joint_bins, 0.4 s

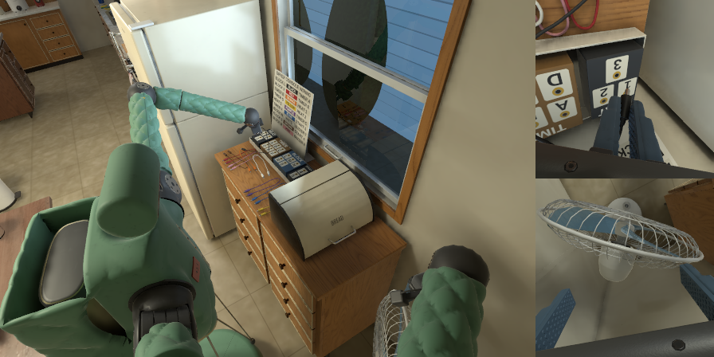R joints -18 125 26 117 122 -78 38, 621 -394 429, 0 0 -100, 0 100 0, 110. L joints 22 103 -46 106 53 -61 26, 567 872 137, 24 56 -79, -5 82 57, 11. Torso joints 732. Base. Camera 279 -584 1142, 15 72 -68, 95 -29 -9

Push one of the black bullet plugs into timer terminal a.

128 128 128 128 128 128 128 255 136 116 131 126 121 120 184 0 128 128 128 128
